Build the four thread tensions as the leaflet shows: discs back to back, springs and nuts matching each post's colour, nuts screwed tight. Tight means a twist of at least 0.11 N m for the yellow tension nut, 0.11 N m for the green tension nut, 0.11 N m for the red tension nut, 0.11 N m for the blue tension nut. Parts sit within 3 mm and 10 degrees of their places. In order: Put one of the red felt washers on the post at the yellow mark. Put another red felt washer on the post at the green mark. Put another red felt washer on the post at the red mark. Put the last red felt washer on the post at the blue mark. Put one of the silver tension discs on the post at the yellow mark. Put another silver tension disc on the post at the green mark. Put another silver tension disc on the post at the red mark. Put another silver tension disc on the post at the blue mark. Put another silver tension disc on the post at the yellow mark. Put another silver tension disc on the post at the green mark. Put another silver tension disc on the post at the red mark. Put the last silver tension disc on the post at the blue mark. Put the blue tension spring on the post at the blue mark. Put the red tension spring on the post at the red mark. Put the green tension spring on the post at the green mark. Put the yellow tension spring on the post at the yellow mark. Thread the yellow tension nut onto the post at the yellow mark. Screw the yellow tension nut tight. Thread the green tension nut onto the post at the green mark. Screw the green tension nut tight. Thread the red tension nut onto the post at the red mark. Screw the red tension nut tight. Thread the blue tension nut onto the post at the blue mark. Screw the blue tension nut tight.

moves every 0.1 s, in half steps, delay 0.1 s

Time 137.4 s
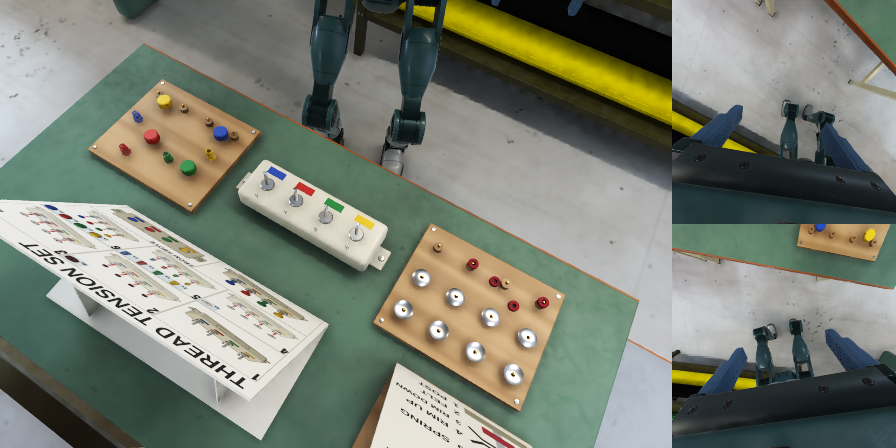C564 R489603425500600500401500516110e430562470 L576618408500600499401500515109e636575452

hold
B503502498
B510505493
B519511485
B530516477
B539521470
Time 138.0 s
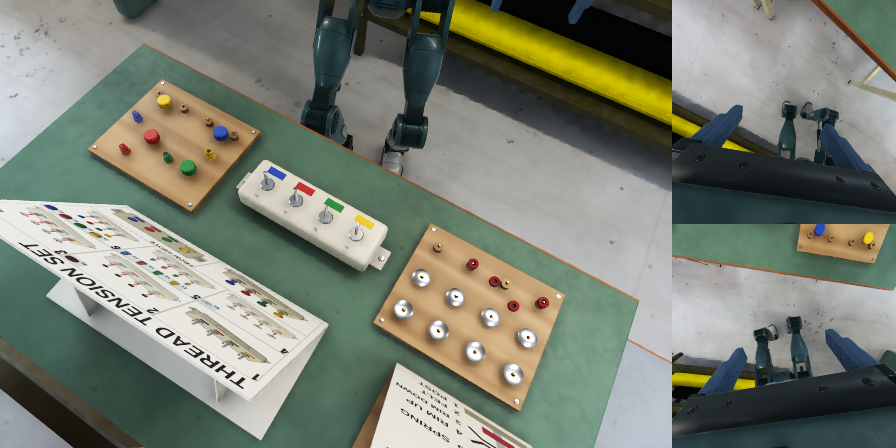C564 R488603419500600500402500519110e431562466 L574617399500600499402500519109e636575441

B547525464
B552528460
B557530457
B559531455
B561532453
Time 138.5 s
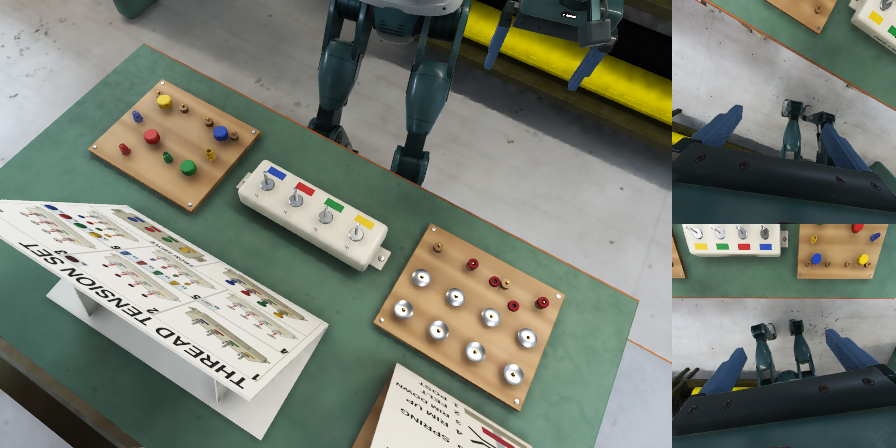C564 R484603399500600500405500532110e432562455 L566617367500600499405500532109e633575406

B560531454
B557530456
B553528460
B546525465
B539521470
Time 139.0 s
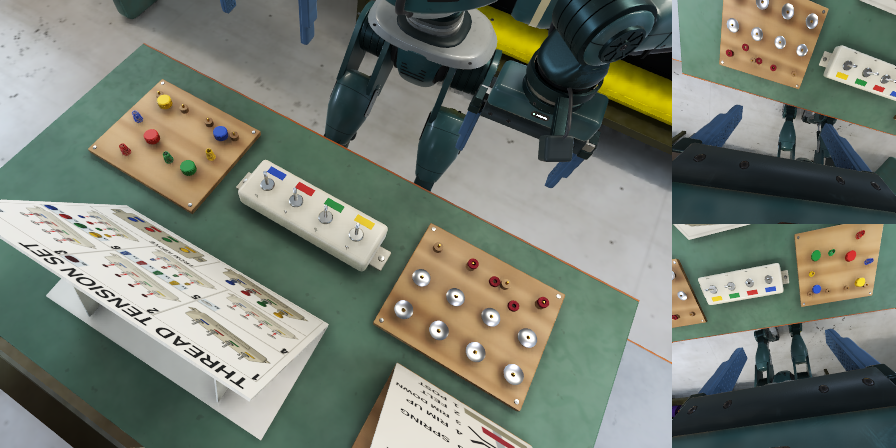C564 R474603373500600500412500548110e433562435 L550618328500600499412500548109e621575350

B530516476
B521511483
B511506491
hold
hold
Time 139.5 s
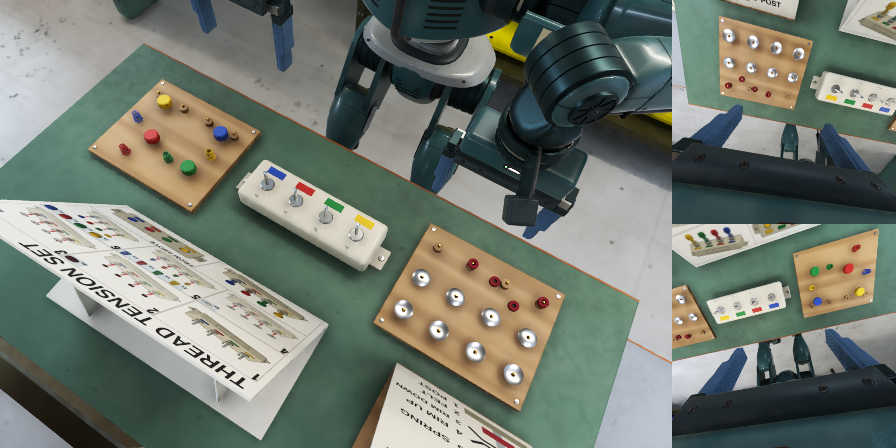C564 R469603366500600500415500552110e432562430 L543618316500600499415500552109e615575335

hold
hold
hold
hold
R497502502500500500460 L501504502500500500460
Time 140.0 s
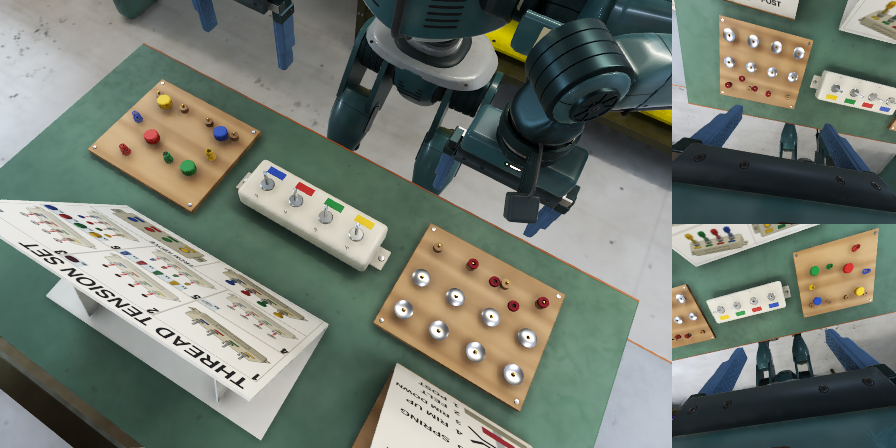C564 R470603366500600500415500552110e432562430 L543618317500600499415500552109e615575335

R486514508500500500460 L508524501500500500460
R470530517500500500460 L517548500500500500460
R453546528500500500460 L526574501500500500460
R442556536500500500460 L532590503502500499460
R436562538500500500460e458538554 L537598502502500499460e538544504
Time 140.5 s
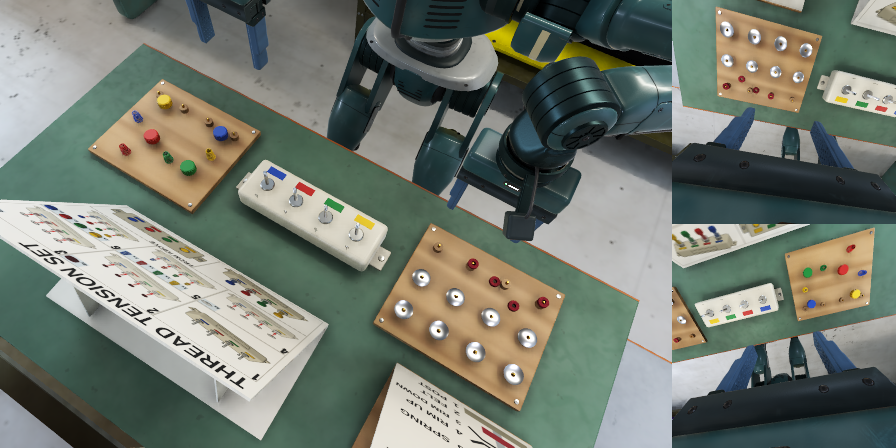C564 R462610370500600500415500552074e427566434 L547629317500600499415500552074e619580334

R434564539500500500460e462540556 L537600502500500500460e538542507
R434562542e465542556 L534600502e533542508
R433564540e468546557 L531596502500498500500e526540505
R433564540e474546555 L521576502e517528502
R434564539e478546554 L511554502
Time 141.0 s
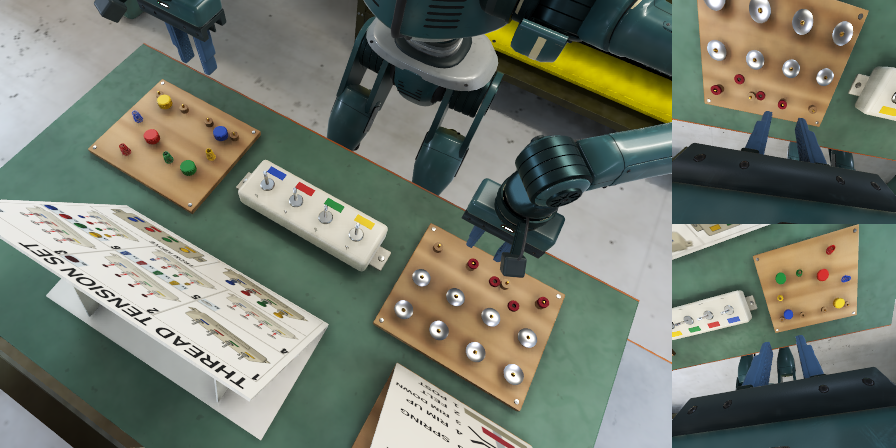C564 R445627381500600499415500552030e417577449 L556655317500600500414500552029e628591336

R437562540e482544553 L503528500
R440558537500498500500 L500510500
R454544529 L500500500
R467532520
R483516510501500502500
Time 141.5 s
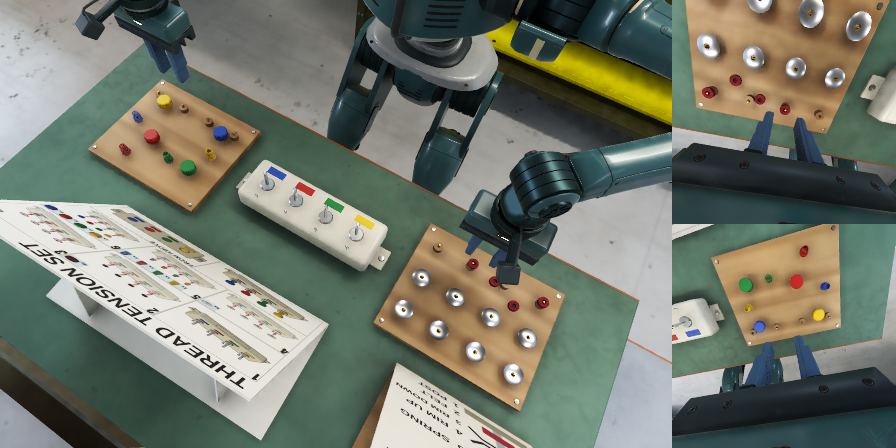C564 R430642390500600499414501552030e413589464 L557660317500600500414500551029e629594335

hold
hold
hold
hold
L497522500
L497544500
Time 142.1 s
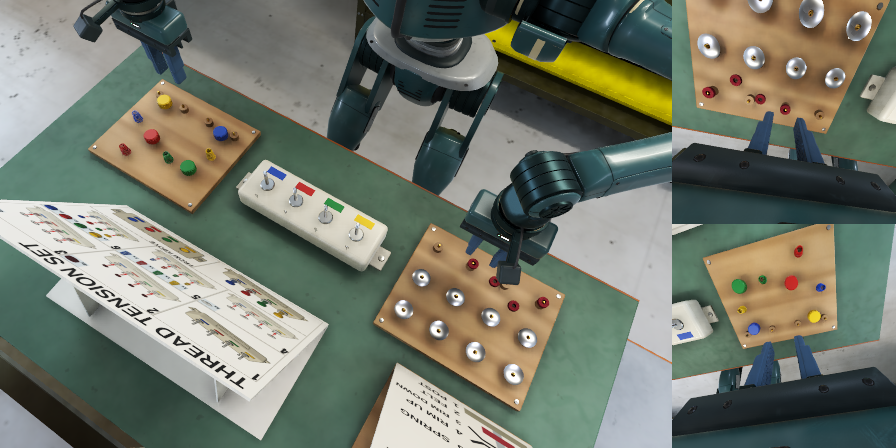C564 R429642390500600500414500551030e413590464 L557661317500600499414500551029e629594336

L500550500e497526492
L500544500
R500500500 L500526500
hold
hold
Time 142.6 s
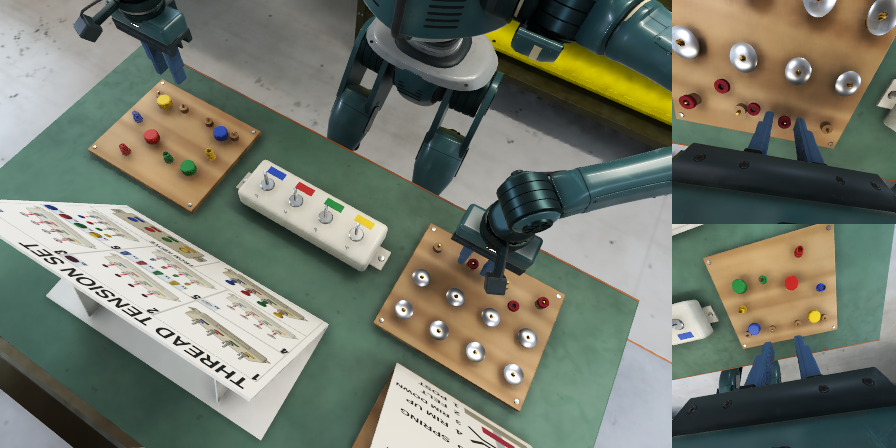C564 R429642390500600500414500551030e413590464 L556671317500600500414500552029e627598334

L501500502500500500479
hold
hold
hold
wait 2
L499478498
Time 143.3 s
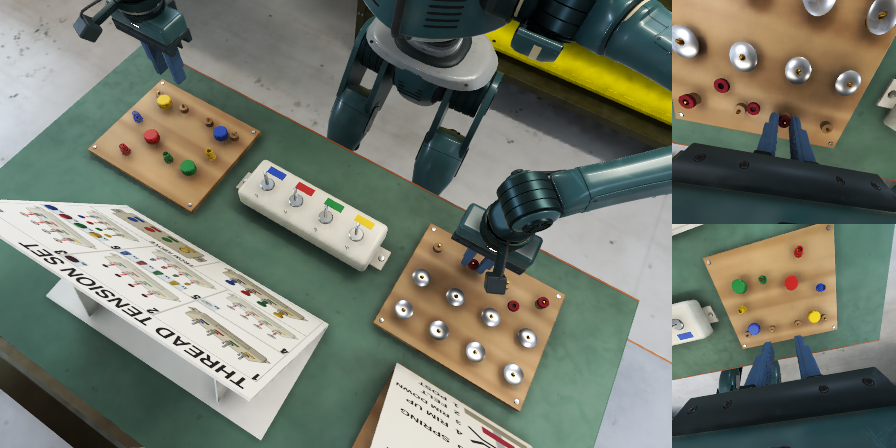C564 R429642390500600500414500552030e413590464 L556671317500600500414500552016e628598334

L496454501
L480434503
L460428507
L436440511
L418458517e426460471
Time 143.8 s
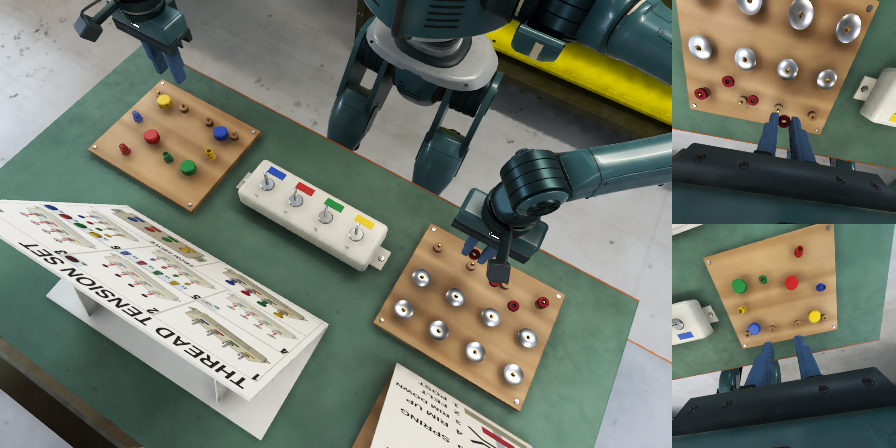C564 R429642390500600500414500552030e413590464 L551657319500600499414500552016e622592332

L407478520e413462470
L403490520501502502500e410474473
L403498520e405482476
L403500520e404486482
L404500519e406490488
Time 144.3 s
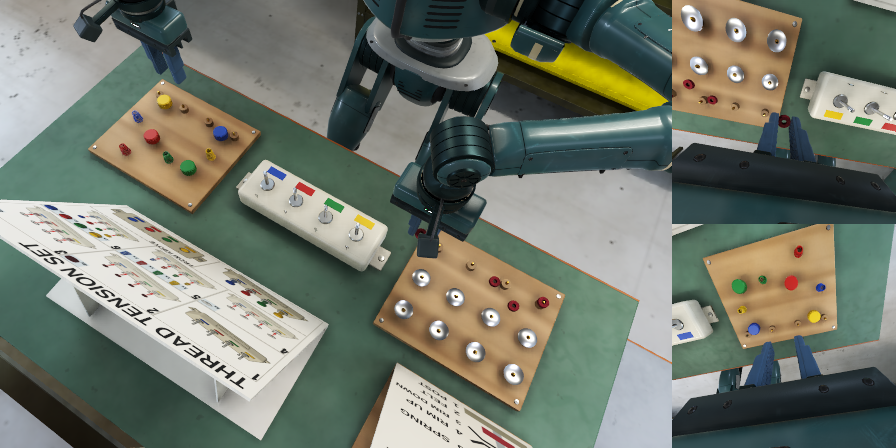C564 R429642390500600500414500552030e413590464 L526652324501600500415500552016e597585325

L412502519e414494495
L431504514
L453504510
L475502504
L491502502
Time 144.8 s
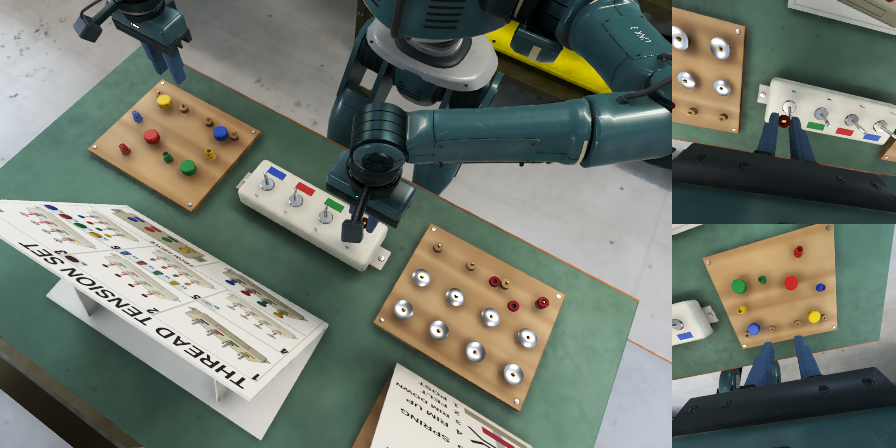C564 R429642390500600500414500552030e413590464 L508653328500600500415500552016e581585324

hold
hold
L501506502
L501510502
L500510500
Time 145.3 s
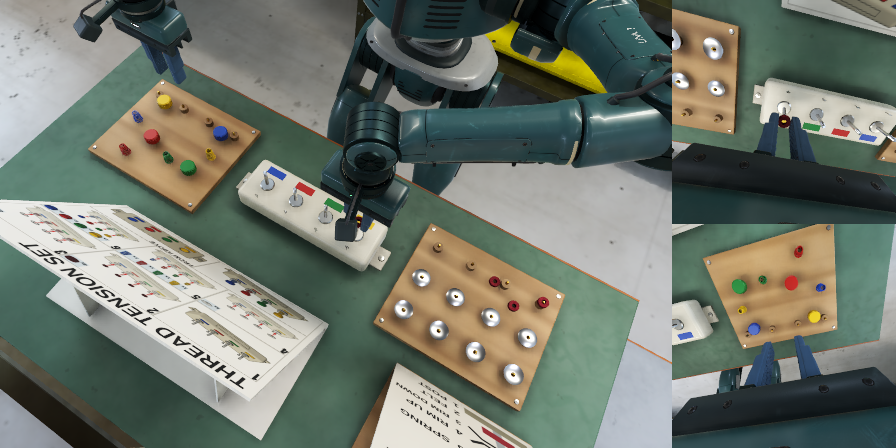C564 R429642390500600500414500551030e413590464 L507654328500600500415500552016e581585324

L500508500
L500508500
L500510500
hold
hold
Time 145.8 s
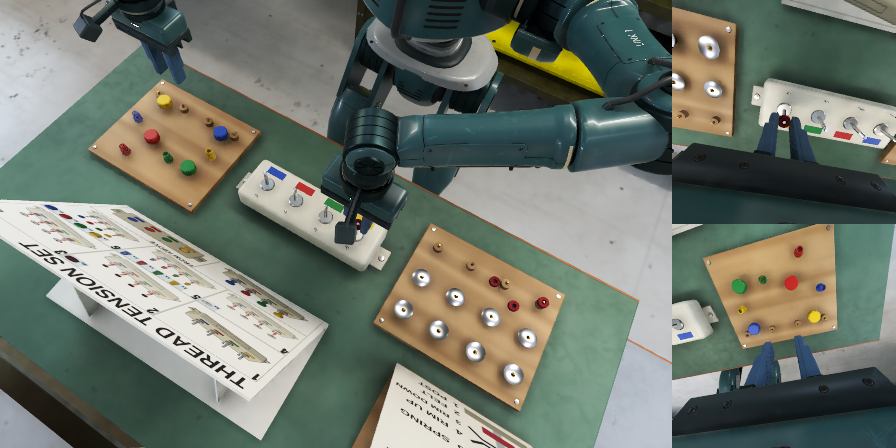C564 R429642390500600500414500552030e413590464 L507656328500600500415500552016e581586324

hold
L500518500
L500536500
L500544500
L500538500
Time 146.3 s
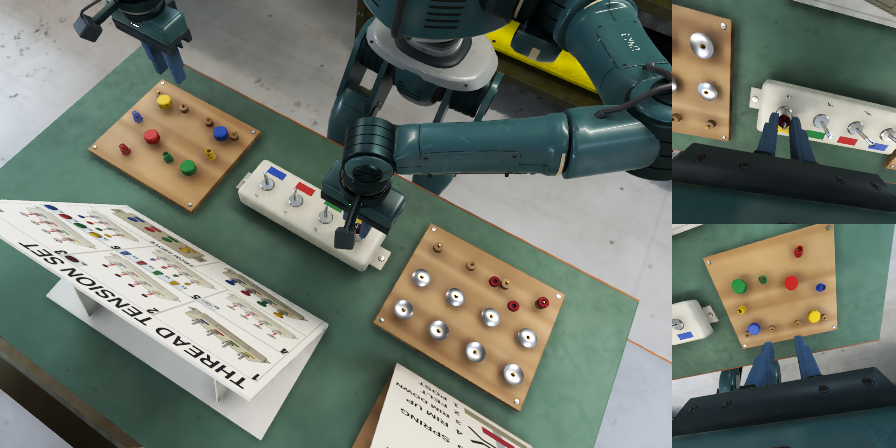C564 R429642390500600500414500552030e413590464 L507662328500600500415500552016e580589323

L500524500
hold
hold
L502504499500500500513
hold
L500504500
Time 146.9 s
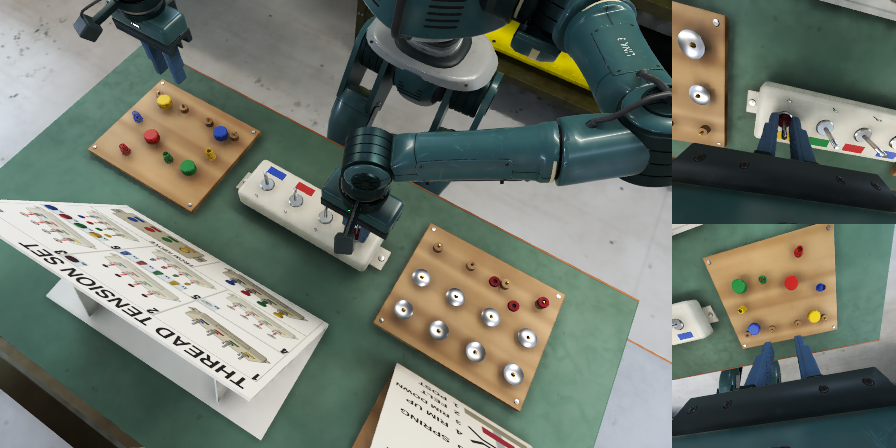C564 R429642390500600500414500552030e413590464 L507665328500600500415500552017e580590323

hold
L500496500
L500476500
L502452499
L515434494e523466508
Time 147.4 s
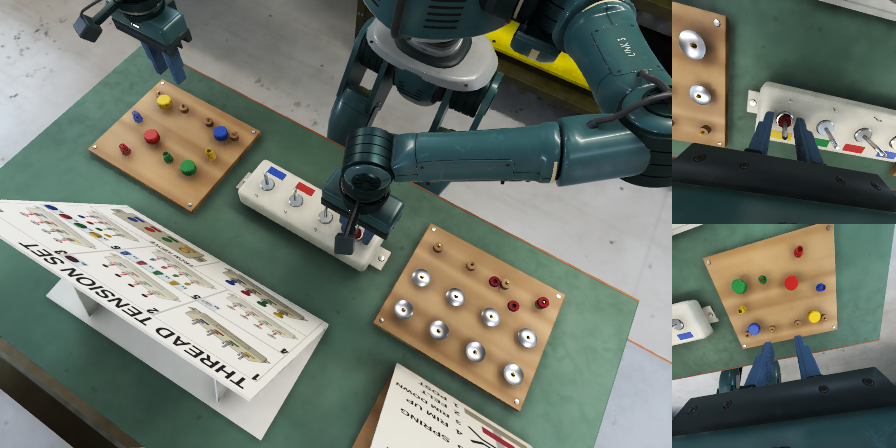C564 R429642390500600500414500552030e413590464 L507662328500600500415500552029e581588323

L536432488e542466509
L565454476e570482507
L587484470e589504506
L598498464e597510510
L601500464e596516515
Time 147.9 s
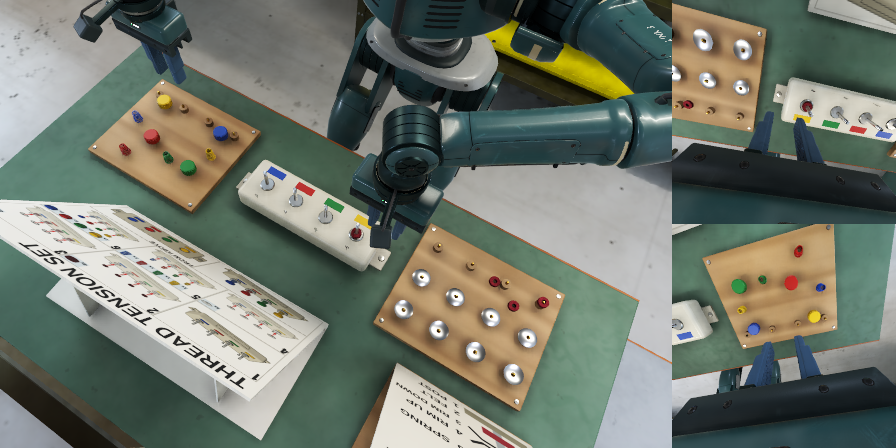C564 R429642390500600500414500552030e413590464 L522651323500600500415500552029e600585325

L599500466e594518522
L599502466e590520527
L601500464
L599500466
L599502466
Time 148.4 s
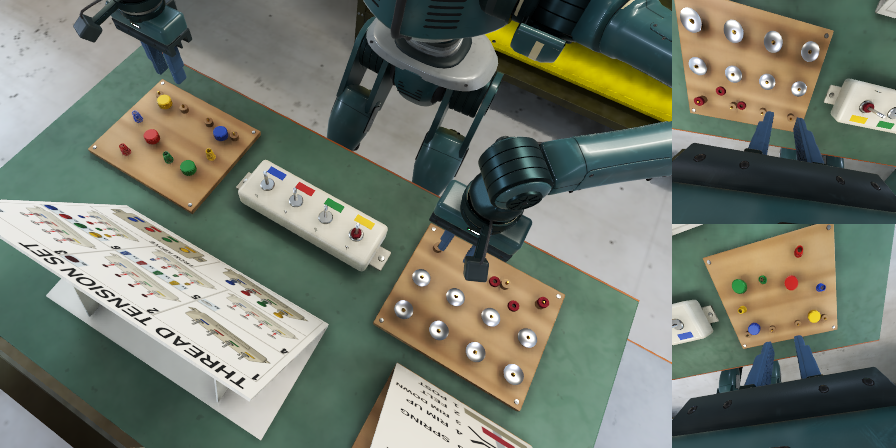C564 R429642390500600500414500552030e413590464 L546651314499600500415499552029e620590331

L599506466
L599512466
L596522465
L587538470
L572550476
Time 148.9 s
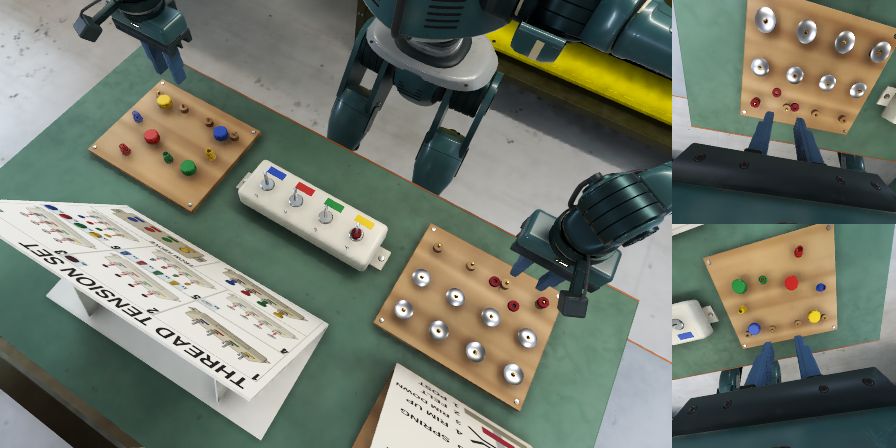C564 R429642390500600500414500552030e413590464 L572653305499600500415499552029e638600342

L545554484
L521546492499498498500
L508528497
hold
hold
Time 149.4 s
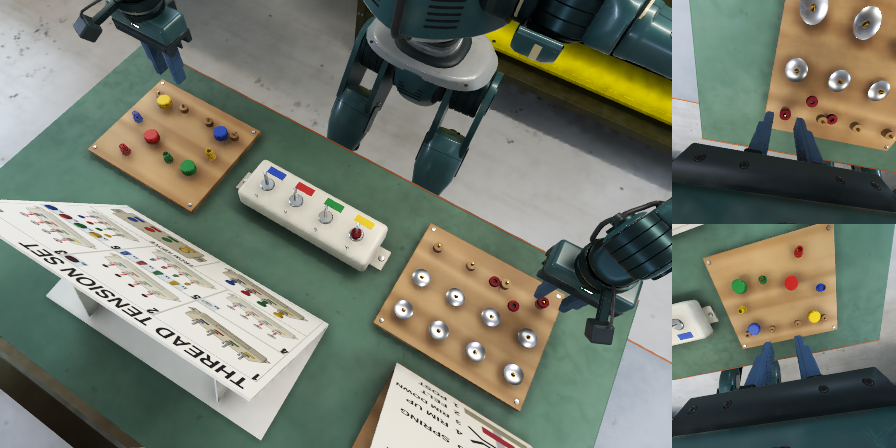C564 R429643390500600500414500552030e413590464 L583665301500600500414500552029e643605346

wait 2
L497512502
L495524504
L497530502
L500526500
L502514499
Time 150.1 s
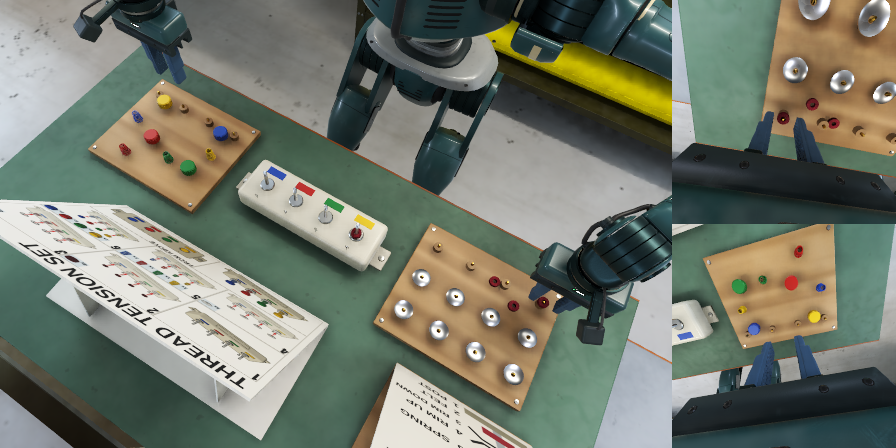C564 R429642390500600500414500552030e413590464 L582670301500600500414500552029e642605346

hold
L500500500
L500500500500500500480
hold
hold
hold
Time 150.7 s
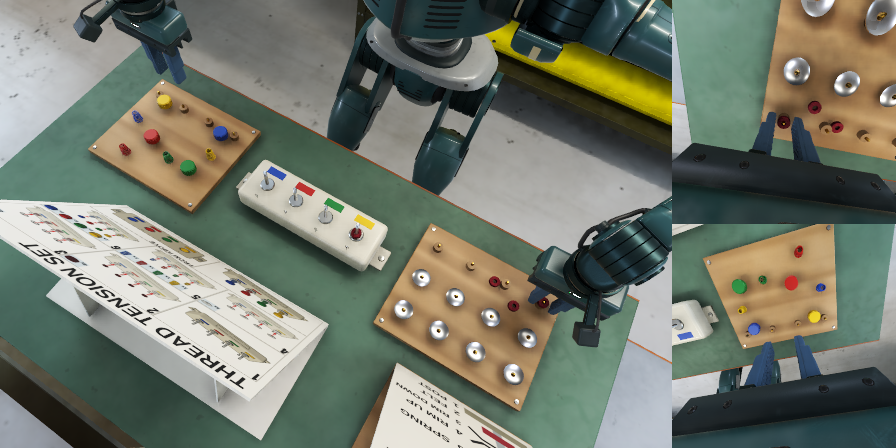C564 R429642390500600500414500552030e413590464 L582671301500600500414500552018e642606346

hold
hold
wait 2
L498474501e500490503
L492446503
L472426509
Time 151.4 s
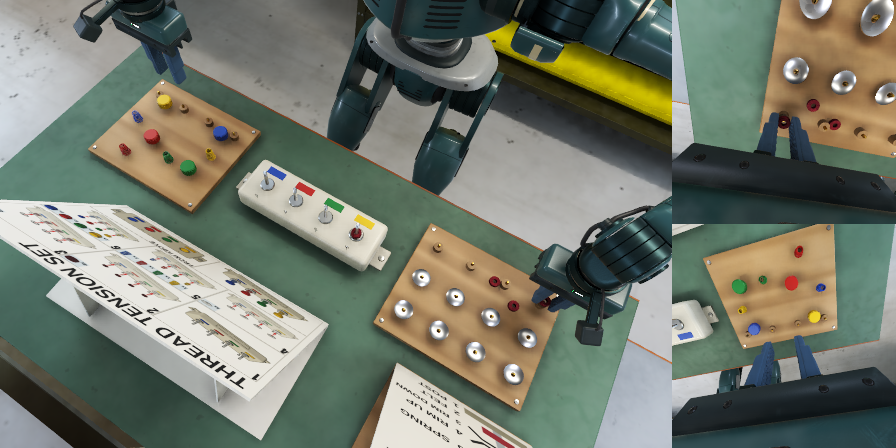C564 R429642390500600500414500552030e413590464 L582667301500600500414500552016e643605346

L449426518
L423442528
L406466535
L396484541e436458455
L394496542e426458455
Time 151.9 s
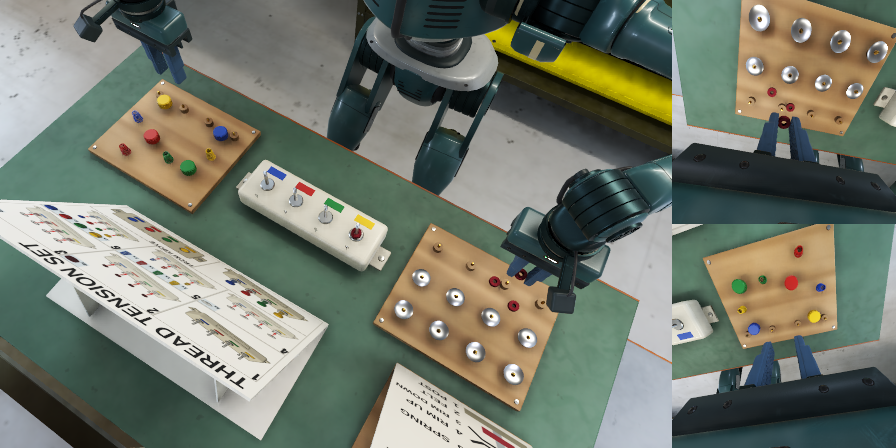C564 R429642390500600500414500552030e413590464 L564653308501600500414501552016e635598339

L396498541501500502500e422462459
L396500541e416468461
L397502540e412472466
L393500540
L393500540
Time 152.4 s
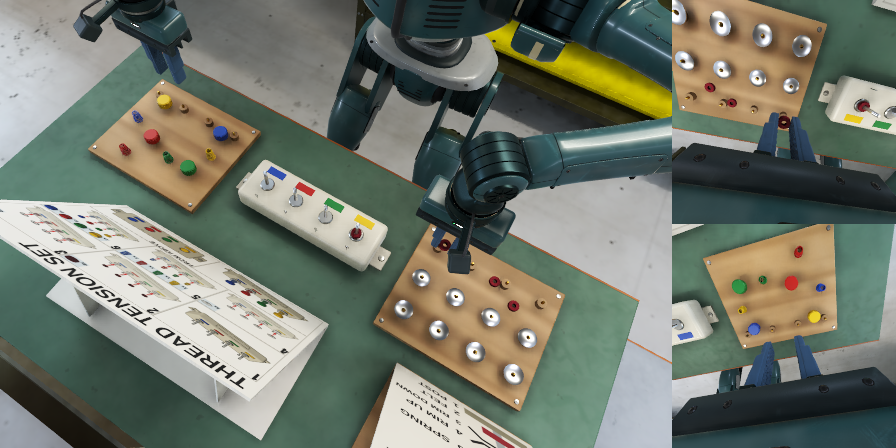C564 R429642390500600500414500552030e413590464 L537653319501600500414501552016e613588329

L393500540
L394500539e394486489
L394500539e393486498
L399500538e398492504
L403502538e404498509
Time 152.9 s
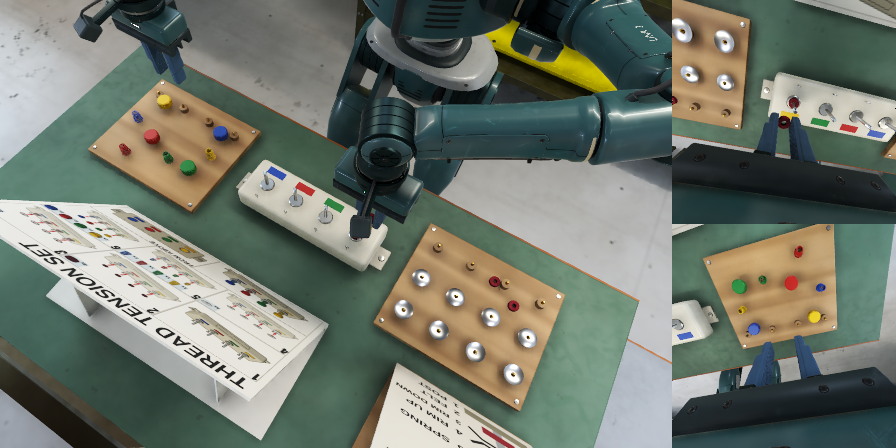C564 R429643390500600500414500552030e413590464 L506653331501600500414501552016e580584325

L423506530
L448510521
L474506509
L491502502
hold
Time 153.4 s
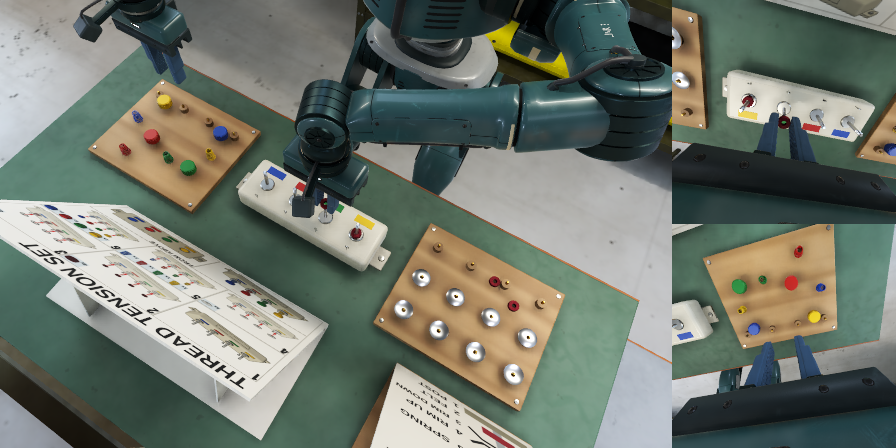C564 R429642390500600500414500551030e413590464 L494654336500600500414500552016e567585327

hold
L503504500
L503508500
L500512500
L500512500
L500508500
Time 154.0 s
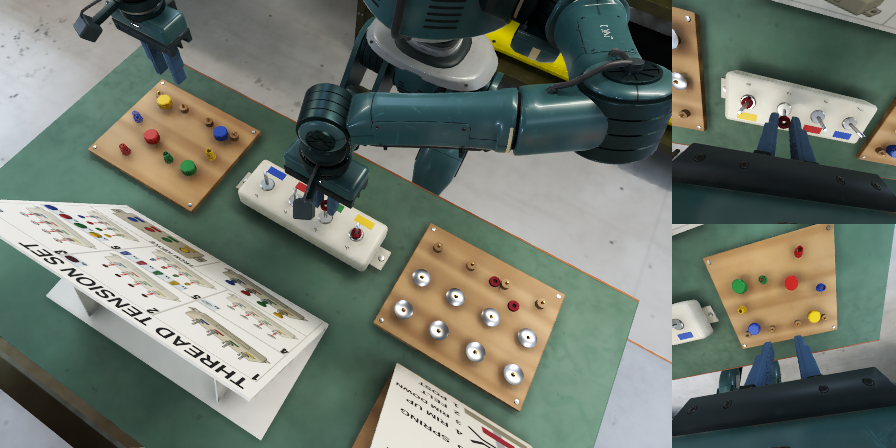C564 R429642390500600500414500552030e413590464 L494656336500600500414500552016e567585326

hold
hold
L500518500
L500536500
L501544502
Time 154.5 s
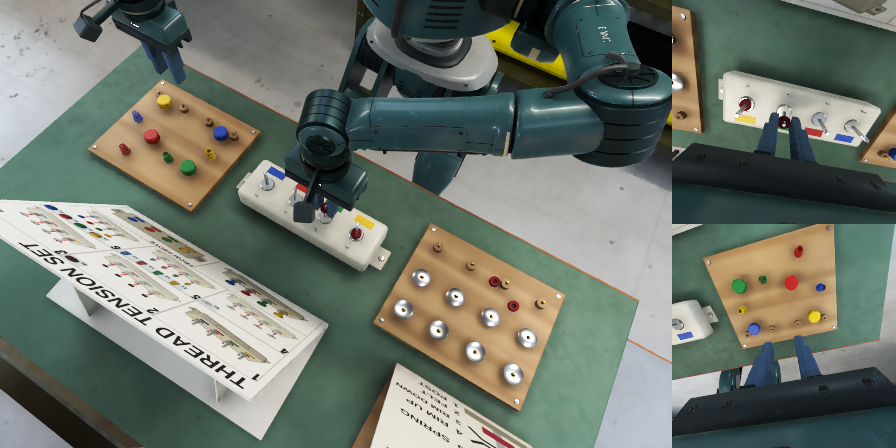C564 R429642390500600500414500552030e413590464 L494659336500600500414500552016e567586326

L500536500
L500522500
hold
hold
L500502500500500500513
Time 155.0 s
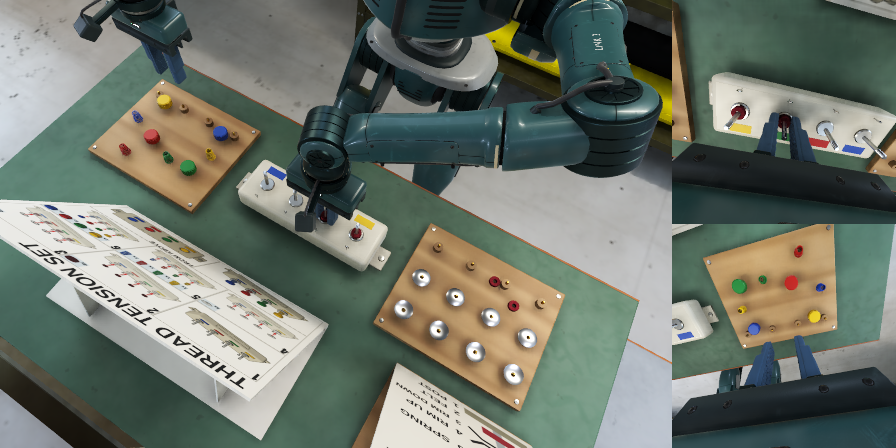C564 R429642390500600500414500552030e413590464 L494665336500600500414500552016e566590325

hold
L500502500
hold
L500486500
L500460500
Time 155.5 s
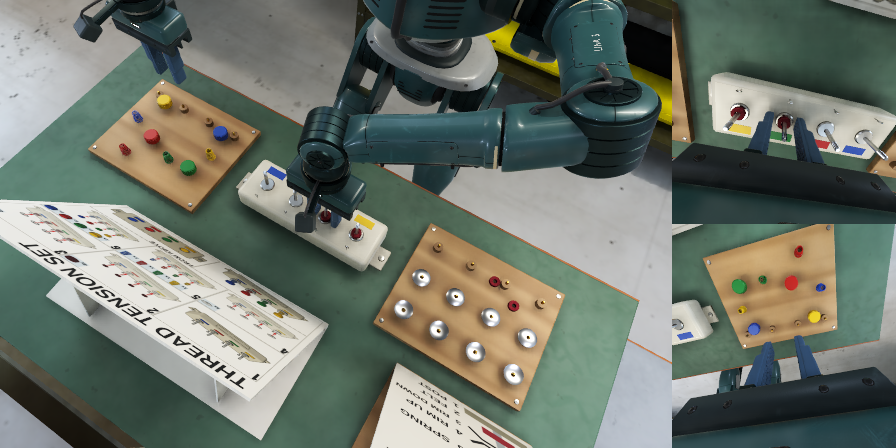C564 R429643390500600500414500552030e413590464 L494664336500600500414500552029e566590325

L511438494500484500500
L532430489500456500500e539454506
L559444478500436500500e564456502
L587472470500430500500e587472500
L602494463502428499500
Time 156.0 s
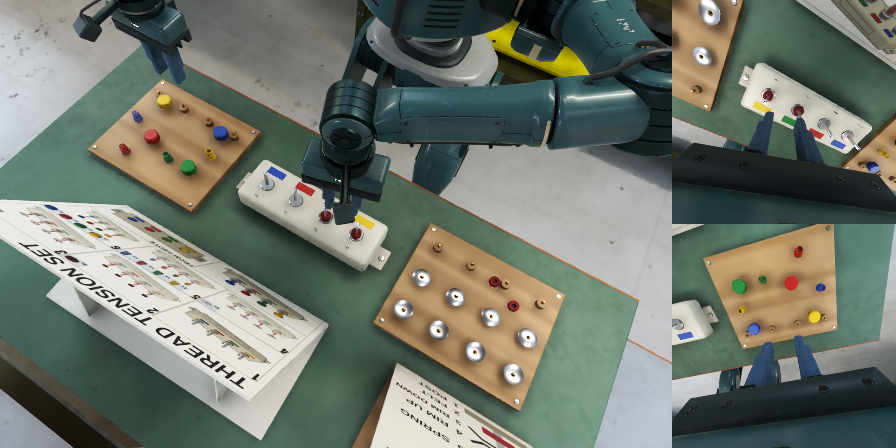C564 R429642390500600500414500552030e413590464 L503651333500600499402500521029e574582326

L607500462502428499500
L607500462500428497500
L608500464500430497500e602502516
L607500462499428498500e602506523
L607502462499428498500e600516527
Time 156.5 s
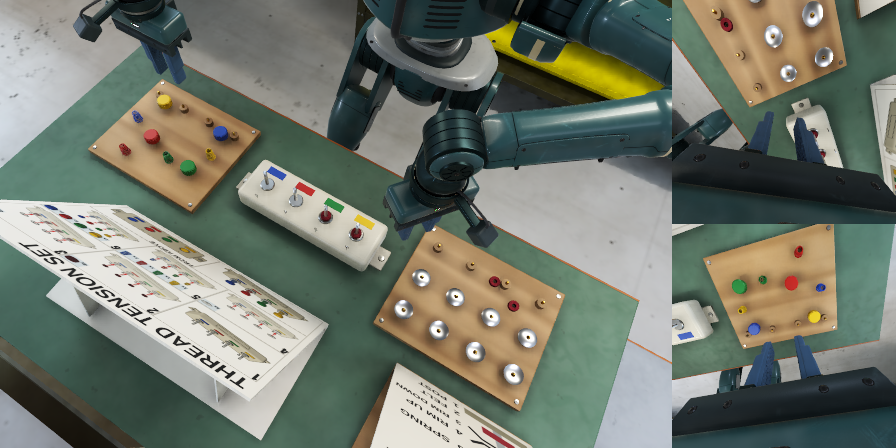C564 R429642390500600500414500552030e413590464 L534651322499600500413499451029e608581329

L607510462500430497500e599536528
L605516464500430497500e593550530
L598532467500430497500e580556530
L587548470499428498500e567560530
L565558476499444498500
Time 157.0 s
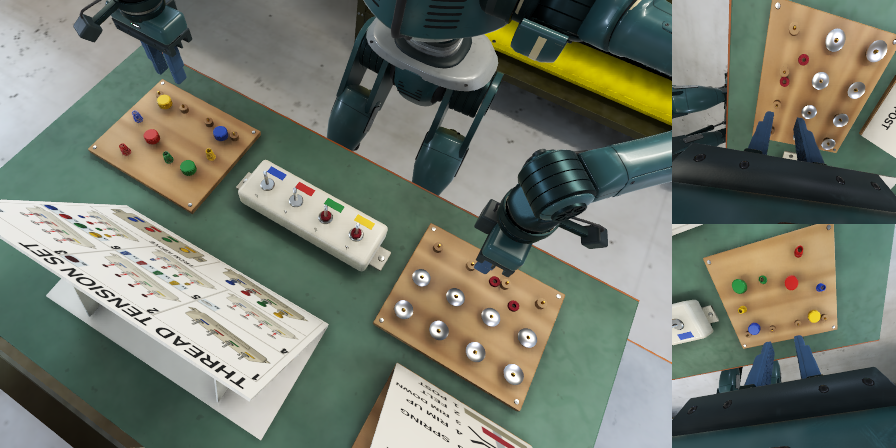C564 R429642390500600500414500552030e413590464 L560657312500600500461500408029e631594337

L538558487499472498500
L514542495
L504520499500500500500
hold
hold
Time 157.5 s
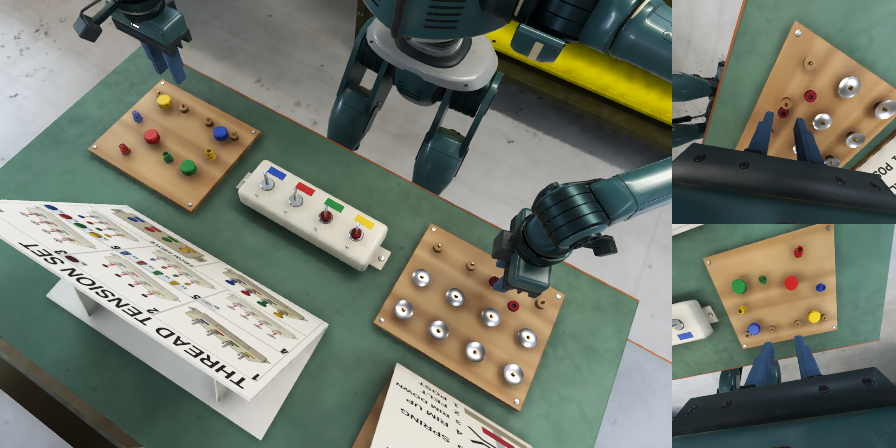C564 R429642390500600500414500552030e413590464 L565666311500600500473500404029e634599339

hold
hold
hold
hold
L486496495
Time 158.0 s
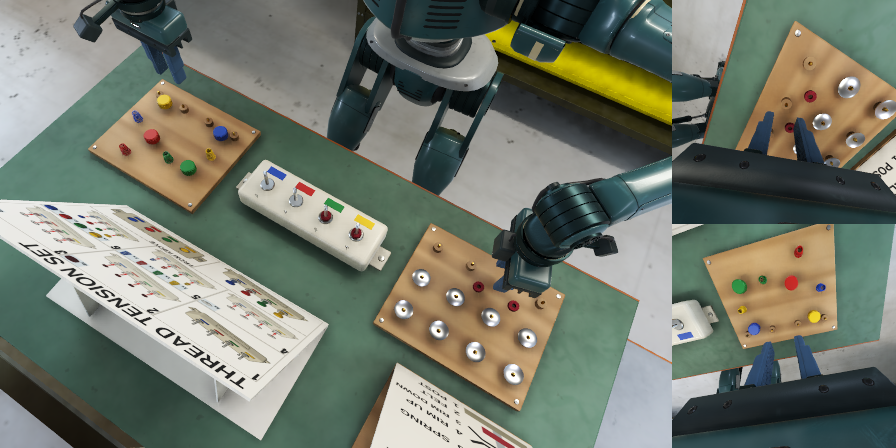C564 R429642390500600500414500552030e413590464 L565666311500600500472500404029e634599339

L473492490500504500500
L466498488500518500500
L468506491500530500500
L481506494500524500500
hold
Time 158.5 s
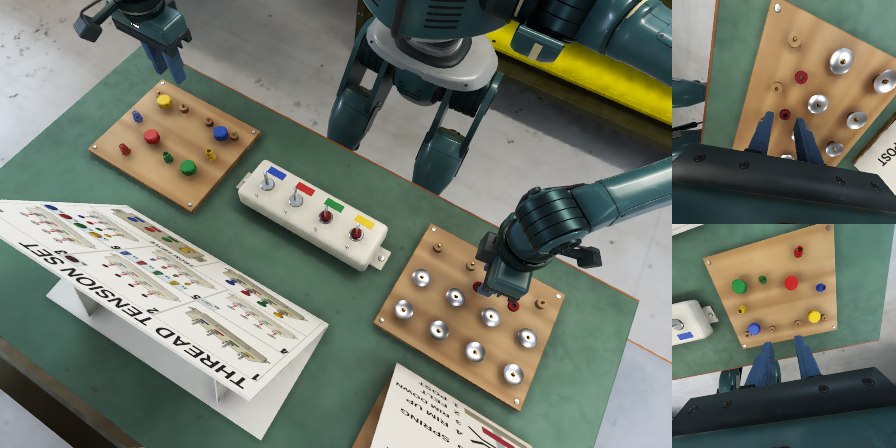C564 R429643390500600500414500552030e413590464 L558666308500600500458500409029e627596334

hold
hold
L500516500
L500532500
L501538502
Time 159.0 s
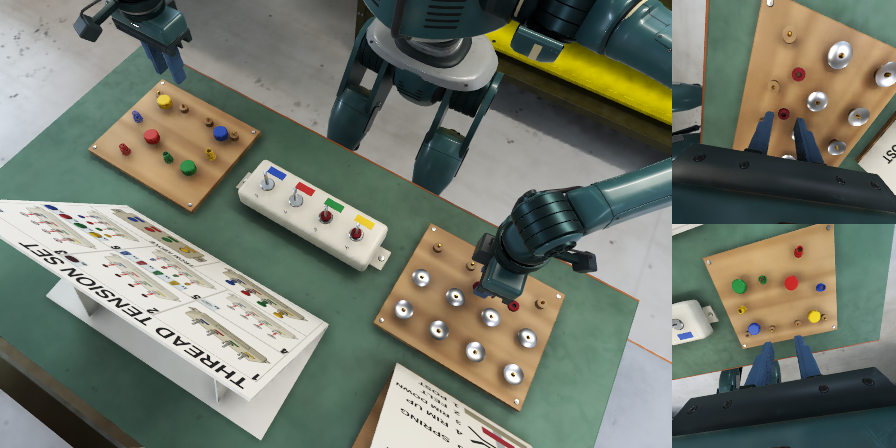C564 R429642390500600500414500552030e413590464 L558669308500600500458500409029e627597334

L500530500
L500518500
hold
hold
L500500500500500500480
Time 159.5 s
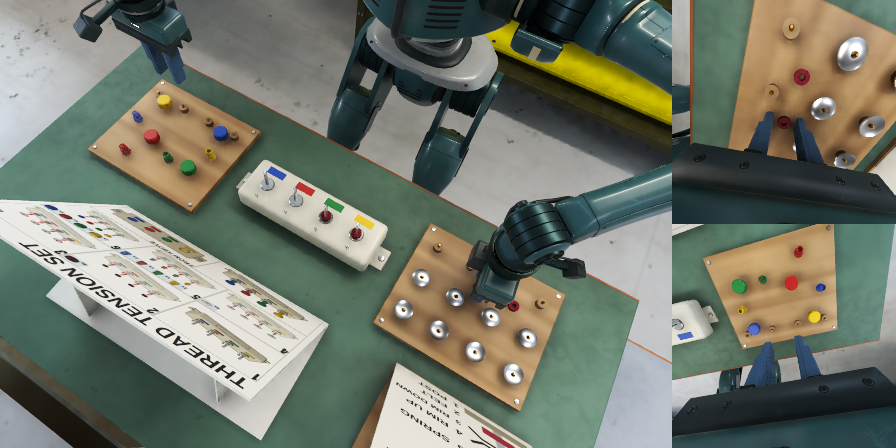C564 R429642390500600500414500552030e413590464 L558673308500600500458500409029e626599333

hold
hold
hold
hold
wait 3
L500476500
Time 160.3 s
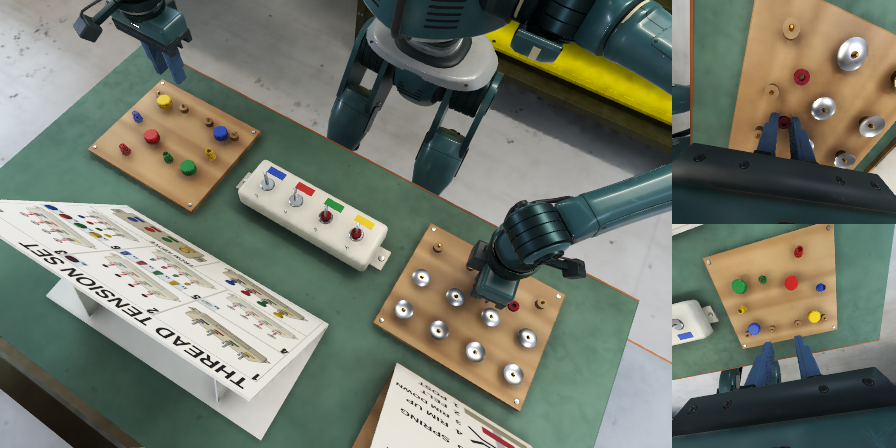C564 R429642390500600500414500552030e413590464 L558673308500600500458500409016e626599333

L497450502500504500500e501482504
L483428508500524500500e497472502
L465420514500544500500e481470494
L441430524500554500500e461466484
L422448533500558500500e440464477
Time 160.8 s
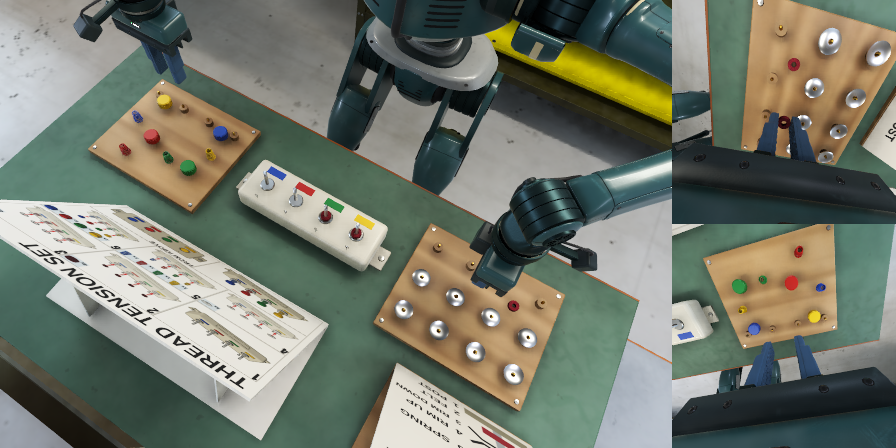C564 R429642390500600500414500552030e413590464 L555660310500600500444500417016e625594333

L413472540500558500500e427470472
L407488542501558502500e420476473
L405498544501556502500
L402500543501556502500
L402500543501556502500
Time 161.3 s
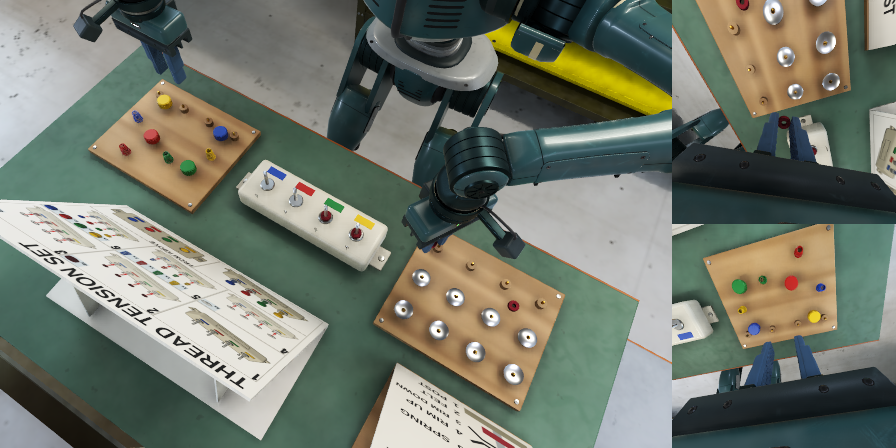C564 R429642390500600500414500552030e413590464 L530653322501600500408500462016e601586326

L405500544501558502500
L407500542501556502500e405494496
L404500542501556502500
L402500543498558501500
L407500542498556501500
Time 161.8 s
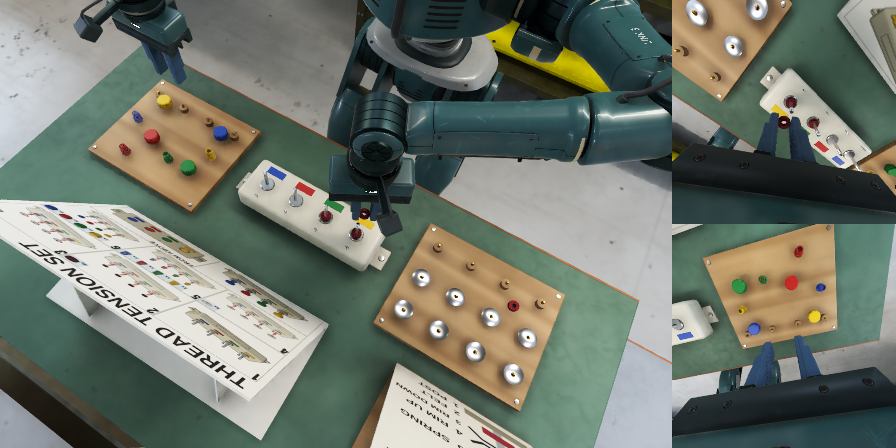C564 R429643390500600500414500552030e413590464 L504653333501600500401501513016e575586325

L408500541500556503500
L414502539501552502500
L431506532501534502500
L454510519
L477508510
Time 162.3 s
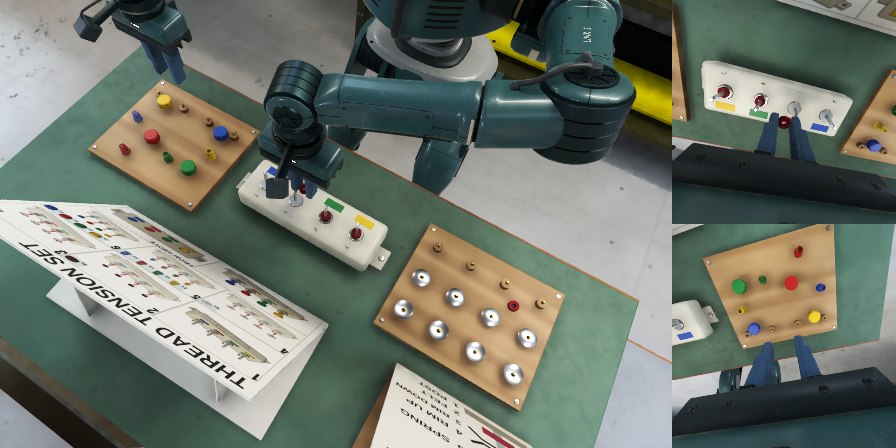C564 R429643390500600500414500552030e413590464 L483653343500600500414500552016e556589329

L492504503498500501500e489494506
L500500500
hold
hold
hold
